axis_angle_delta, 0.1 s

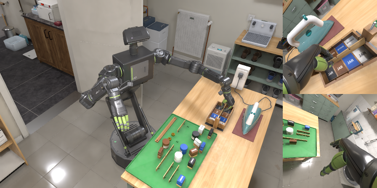R 520 -398 350, 0 0 -100, 99 -16 0, 96, tips 15 -12 123, 21 106 124, 4 106 125, -13 107 122, -28 104 102. L 610 432 72, -25 -11 -96, -91 -31 28, 0, tips 16 -42 124, 24 -55 125, 7 -54 126, -10 -43 56, -22 -42 51. Base. Camera 1278 -803 1256, -63 44 -64, 57 82 0

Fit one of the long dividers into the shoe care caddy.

right position: 0.0 0.0 0.0
left position: 0.2 0.1 -0.1; rotation: 0.55 -0.83 0.00 2.4; thumb: 0.0 -1.4 -0.5; index: -0.2 0.8 -0.3; middle: -0.1 0.8 -0.4; ring: 0.0 0.0 0.0; little: 0.1 0.1 0.1
base: 0.0 0.0 0.0
